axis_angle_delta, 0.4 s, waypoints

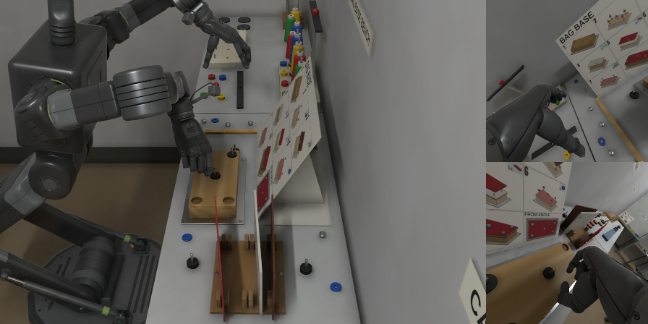R 402 -185 65, 3 -6 -100, 48 -88 7, 10, tips 17 28 107, 18 62 108, 7 44 66, -10 42 59, -22 40 53. L 446 162 195, 0 0 -100, -100 0 0, 96, tips 15 12 123, 21 -106 124, 4 -106 125, -13 -107 122, -28 -104 102. Base. Camera 553 -1246 862, -4 81 -58, 100 3 -2

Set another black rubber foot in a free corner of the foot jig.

right position: -1.0 -15.5 -1.1; rotation: -0.02 0.01 -1.00 14.1; gripper: 0.9; thumb: 0.0 0.1 0.0; index: 0.0 0.2 0.1; middle: -0.1 0.0 0.7; ring: 0.0 0.0 0.6; little: 0.0 -0.1 0.6
left position: 0.0 -0.1 0.0; rotation: 0.98 -0.01 0.18 0.1
base: 0.0 0.0 0.0
